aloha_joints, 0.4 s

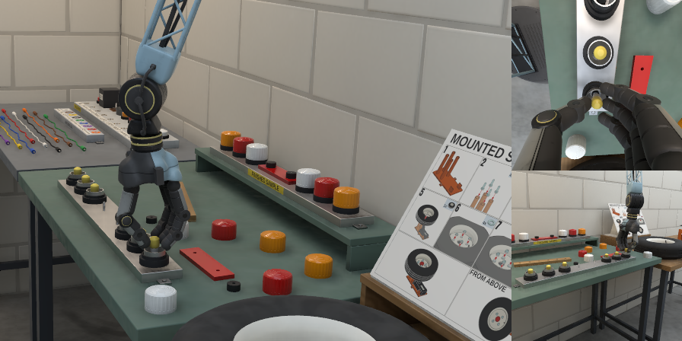R joints 40 76 4 124 3 -25 -28, 397 -222 926, 10 -1 -100, 96 -25 10, 16, tips 0 -20 176, 30 14 177, 0 19 179, -30 14 177. Torso joints 933. Camera -478 -1518 1448, 64 73 -24, 76 -65 5
[0.703, 1.334, 0.075, 2.157, 0.051, -0.432, -0.482, 0.10, 0.000, -0.020, 0.176, 0.030, 0.014, 0.177, 0.000, 0.019, 0.179, -0.030, 0.014, 0.177, 0.933]

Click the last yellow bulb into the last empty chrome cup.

[0.714, 1.341, 0.079, 2.149, 0.040, -0.428, -0.483, 0.00, 0.000, -0.018, 0.175, 0.030, 0.014, 0.177, 0.000, 0.013, 0.177, -0.030, 0.013, 0.177, 0.933]
